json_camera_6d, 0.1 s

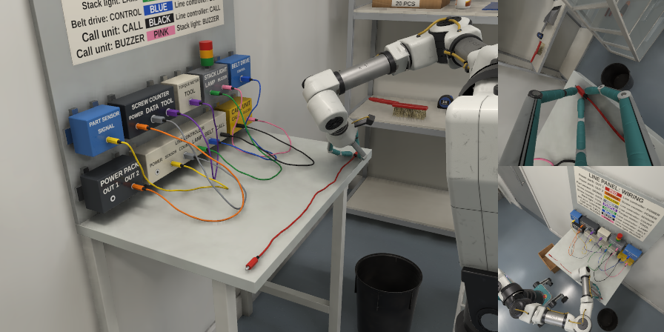R 310 -42 1448, 41 30 86, -30 94 -19, 18, tips 0 -15 199, 13 8 199, -14 8 199. Base. Camera 584, -4 -91 -41
{"arm": {"position": [0.310, -0.042, 1.448], "rotation": [0.862, 0.179, -0.475, -0.297, 0.936, -0.188], "gripper": 0.018, "thumb": [0.000, -0.015, 0.199], "index": [0.013, 0.008, 0.199], "middle": [-0.014, 0.008, 0.199]}, "base": [0.000, 0.000, 0.000]}

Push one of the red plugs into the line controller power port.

{"arm": {"position": [0.310, -0.035, 1.453], "rotation": [0.863, 0.180, -0.473, -0.298, 0.936, -0.187], "gripper": 0.018, "thumb": [0.000, -0.015, 0.199], "index": [0.014, 0.008, 0.199], "middle": [-0.013, 0.008, 0.200]}, "base": [0.000, 0.000, 0.000]}
